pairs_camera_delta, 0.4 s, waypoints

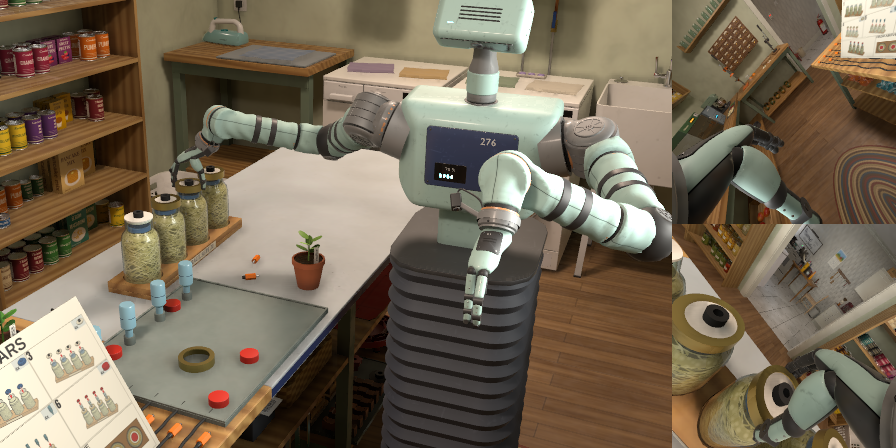R -386 -104 2082, -1 91 41, -96 -13 26, 67, tips 11 1 105, 18 81 106, 3 80 105. L 216 122 1215, -2 92 39, 34 -36 87, 81, tips 13 10 103, 18 -89 104, 3 -90 105. Base. Camera 901, 2 -92 -39

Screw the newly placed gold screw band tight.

R: position x=-3 y=+1 z=+0 rotation rx=-1.1 ry=+44.8 rz=+18.7 grip=-15 thumb thumb_x=+2 thumb_y=+16 thumb_z=+0 index index_x=+0 index_y=-8 index_z=+2 middle middle_x=+1 middle_y=-7 middle_z=+0 | L: position x=+0 y=+1 z=+0 | base forward=+0 left=+0 turn_left=+0.0
